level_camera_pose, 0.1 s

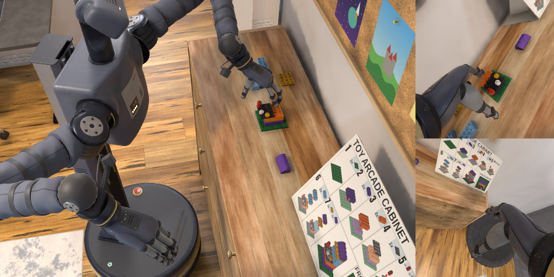R -170 910 469, 0 100 0, 98 0 -22, 96, tips 15 -12 123, 21 106 124, 4 106 125, -13 107 122, -28 104 102. L 131 1105 1096, 4 100 -2, -93 4 35, 96, tips 15 11 123, 24 -106 124, 6 -106 125, -10 -40 66, -21 -40 59. Base. Camera 1187, -3 77 64, 100 4 0
R457728367500600500598500478096t500500500i500500500m500500500r500500500l500500500 L533776524504600498407504535096t500500500i500500500m500500500r500500500l500500500 B500500500

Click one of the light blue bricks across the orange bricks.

L533776524504600498407504535093t500492501i500507501m500504500
